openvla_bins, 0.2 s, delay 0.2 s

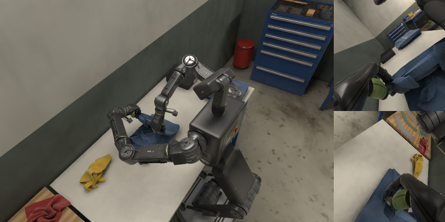R -30 122 1435, 24 46 86, -58 77 -26, 0, tips 15 42 123, 20 57 125, 4 57 125, -12 51 122, -28 53 109. L -194 29 1531, 25 45 86, -55 80 -26, 0, tips 16 -42 123, 21 -57 125, 4 -57 125, -12 -52 122, -28 -54 109. Base. Camera 1294, -6 -68 -73

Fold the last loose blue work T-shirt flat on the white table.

122 140 128 131 130 126 0 128 128 128 128 128 128 128 128 128 128 128 128 128 128 128 122 140 128 133 130 125 0 128 128 128 128 128 128 128 128 128 128 128 128 128 128 128 128 128 128
